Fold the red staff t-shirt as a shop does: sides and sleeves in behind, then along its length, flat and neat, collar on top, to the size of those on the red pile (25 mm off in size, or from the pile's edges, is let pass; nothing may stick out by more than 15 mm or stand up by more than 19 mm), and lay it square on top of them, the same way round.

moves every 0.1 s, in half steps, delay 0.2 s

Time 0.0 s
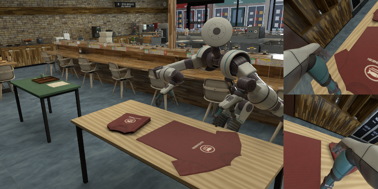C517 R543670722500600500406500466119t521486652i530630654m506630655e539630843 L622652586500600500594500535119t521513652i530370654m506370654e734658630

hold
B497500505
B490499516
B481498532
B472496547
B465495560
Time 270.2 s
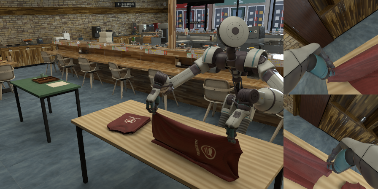C517 R515660655504600503429505430000t523550653i531567655m504558653e549651775 L618660545504600503572495570000t522455654i531437655m506435654e737635604

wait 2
R500488500 L500492500
R500478500 L500484500
R499468498 L499478498
R500464500 L499478498
R498462501 L499476498
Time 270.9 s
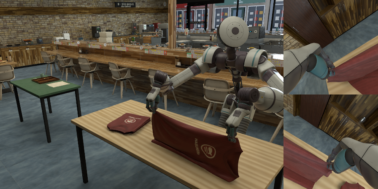C517 R515656655504600503429505430000t523550653i531567655m504558653e548650774 L618657545504600503572495570000t522455654i531437655m506435654e737634604

R500468500 L498476497
R499476498 L498480497
R498484497 L495488496
R495496496 L494498494
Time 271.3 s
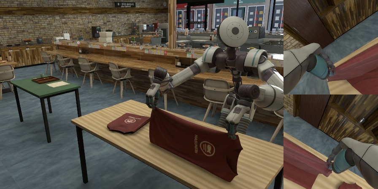C517 R515648654504600503428505430000t523550653i531567655m504558653e547646772 L618652544503600503572495570000t522455654i531437655m506435654e736632603

R493508493 L493504493
R489522490 L493514493
R489534490 L493520493
R494538494 L498524497
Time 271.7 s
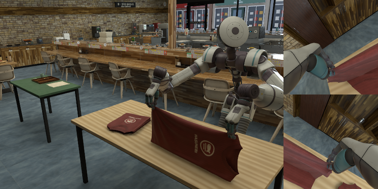C517 R513651653504600504428505430000t523550653i531567655m504558653e547646771 L616654543504600503572495570000t522455654i531437655m506435654e734632603

R501534497 L501522502
R505526504 L506520506
R507520507 L507516507
R504516507e499504513 L509512506
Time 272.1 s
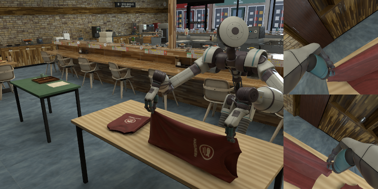C517 R513657652504600504429505430000t523550653i531567655m504558653e549650772 L616658543504600503572495570000t522455654i531437655m506435654e734634604

R503510505 L506508506
R502504503 L504506502
hold
hold
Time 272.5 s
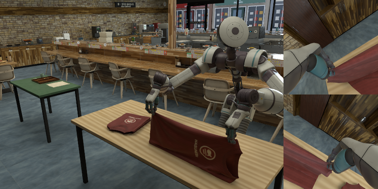C517 R514660654503600503429505430000t523550653i531567655m504558653e549651774 L617660544503600503572495570000t522455654i531437655m506435654e736635604

hold
hold
R500500500
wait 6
R501504502 L502504503
R503510505 L503510505
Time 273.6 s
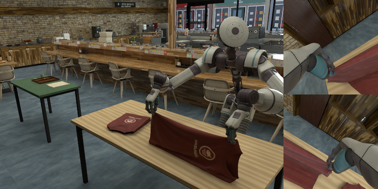C517 R514660654504600503429505430000t523550653i531567655m504558653e549651774 L618660544503600503572495570000t522455654i531437655m506435654e736635604

R507516507 L507516507
R511520510498500501500 L512518511498500501500e524502504
R514526515497500502500 L517524515498500504500
R519528519497500502500 L521528517
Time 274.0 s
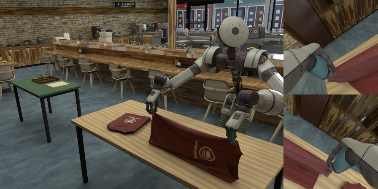C517 R515663655503600503428504430000t523550653i531567655m504558653e550653776 L619663546503600503572496570000t522455654i531437655m506435654e739636605

R524530522497500502500 L525532524498500504500
R526532526498500504500 L529534529
R529536529498500504500 L532534531497500502500
R530534528495500503500 L532532531496500505500
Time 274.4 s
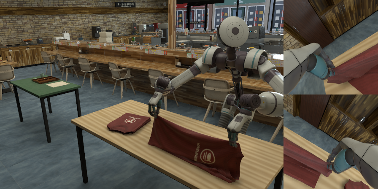C517 R521671660500600500428500430000t523550653i531567655m504558653e552658784 L625671551501600500572499570000t522455654i531437655m506435654e748639607

R529534529495500503500 L532534531496500505500
R529534529496500505500 L532536531496500505500
R529536526496500505500 L531536530496500505500
R530536528496500505500 L530536528494500506500
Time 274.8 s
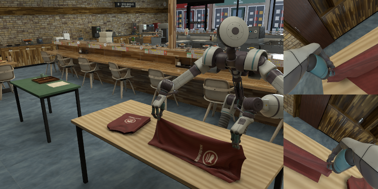C517 R527678666497600497428495430000t523550653i531567655m504558653e555663794 L631678558497600497571505570000t522455654i531437655m506435654e760641611

R529536529496500505500e516514550 L530536528494502506500
R529536529494500506500e516514550 L531536530496502505500
R527536527494500506500e517514548 L531536530496500505500e549490516
R529536526496500505500 L529536529496500505500
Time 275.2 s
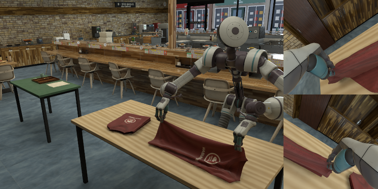C517 R533686672492599493429489431000t523550653i531567655m504558653e559666804 L638686563493599493572510569000t522455654i531437655m506435654e771640615

R525530524495500503500 L525530524496500505500
R521530522495500503500 L524530522496500505500
R516524518 L519524519
R516518513498500504500 L515518516498500504500
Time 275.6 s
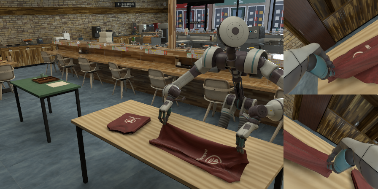C517 R538692677489599489429485431000t523550653i531567655m504558653e563670813 L643692569489599489571516569000t522455654i531437655m506435654e780639619

R511514510 L511514510
R508512509 L509512506
R503506505 L504506502
L501502502
